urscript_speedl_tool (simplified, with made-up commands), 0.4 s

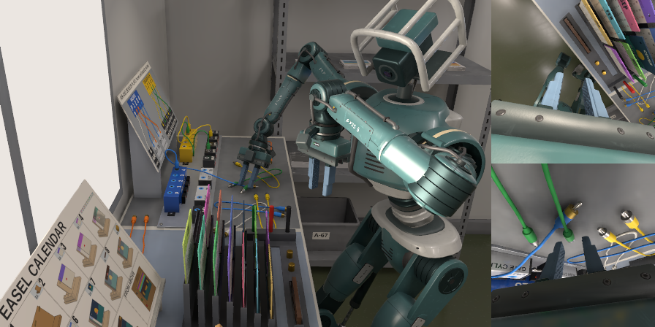R 14 772 1544, -29 85 -43, 84 1 -54, 29. L 174 486 961, 0 100 -1, -61 1 79, 32. Base. Camera 807, 1 41 91, 100 -2 0

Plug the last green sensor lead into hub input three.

right: speedl(in_tool([0.019, -0.003, 0.029, 0.01, 0.05, 0.01]), a=5)
right: rq_move(235)
left: speedl(in_tool([0.000, 0.000, 0.000, 0.00, 0.00, 0.00]), a=5)
left: rq_move(181)
set_base([0.000, 0.000, 0.000])
